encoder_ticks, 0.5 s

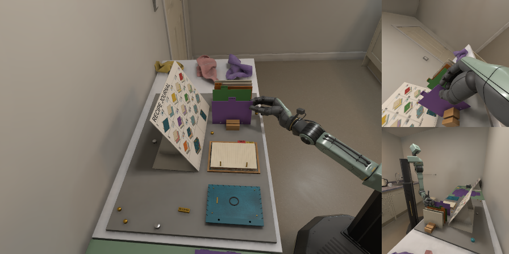R joints 80 -2 103 -23 -12 113, 210 -612 123, 68 -74 0, -74 -68 0, 11, tips 19 41 148, 31 71 150, 8 71 150, -13 48 79. Torso joints 617. Base. Camera 875 8 817, -36 -65 -67, -83 55 -8
2955,2026,3224,1786,1907,3329,11,19,41,148,31,71,150,8,71,150,-13,48,79,617,0,0,2048

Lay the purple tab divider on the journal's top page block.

2947,2033,3216,1754,1904,3360,5,19,44,149,31,66,150,8,66,150,-13,48,79,617,0,0,2048
